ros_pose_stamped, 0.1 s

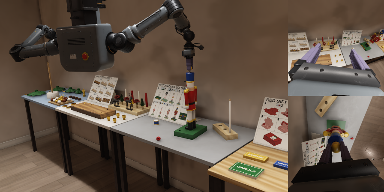R 416 -504 1248, 0 0 -100, -100 -7 0, 29. L 385 452 1428, 69 -55 -48, -62 -78 0, 94. Base. Camera -1369 -1187 1532, 84 49 -23, 49 -87 -7
right_pose: {position: {x: 0.4161, y: -0.5039, z: 1.2476}, orientation: {x: 0.732, y: -0.682, z: 0.000, w: 0.001}}
right_gripper: {position: 0.0288}
left_pose: {position: {x: 0.3847, y: 0.4519, z: 1.4280}, orientation: {x: 0.812, y: -0.283, z: 0.481, w: 0.168}}
left_gripper: {position: 0.0940}
base: {forward: 0.0000, left: 0.0000, turn_left: 0.000}

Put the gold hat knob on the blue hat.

right_pose: {position: {x: 0.4167, y: -0.5040, z: 1.2405}, orientation: {x: 0.732, y: -0.682, z: 0.001, w: 0.000}}
right_gripper: {position: 0.0000}
left_pose: {position: {x: 0.3846, y: 0.4519, z: 1.4280}, orientation: {x: 0.812, y: -0.283, z: 0.481, w: 0.168}}
